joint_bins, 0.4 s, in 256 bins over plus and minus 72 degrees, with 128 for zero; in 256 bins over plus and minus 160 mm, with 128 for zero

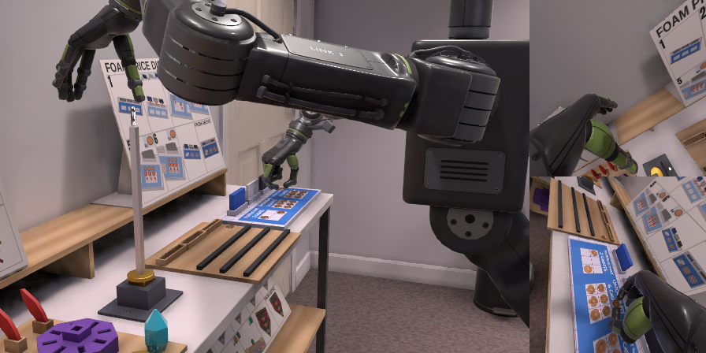R joints 45 80 -57 100 103 -50 -39, 437 -371 42, -1 -1 -100, 67 74 -1, 6, tips 18 32 107, 18 61 108, 6 44 67, -10 41 60, -22 40 54. L joints 101 40 -71 91 71 -92 47, 563 190 324, 0 0 -100, -100 0 0, 96, tips 15 12 123, 21 -106 124, 4 -106 125, -13 -107 122, -28 -104 102. Torso joints 356. Base. Camera 45 958 395, 30 -93 -22, -95 -31 1

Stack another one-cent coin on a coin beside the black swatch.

121 131 128 115 141 132 111 5 128 128 128 128 128 128 128 128 128 128 128 128 128 128 128 128 128 128 128 128 128 128 255 128 128 128 128 128 128 128 128 128 128 128 128 128 128 128 128 128 128 128
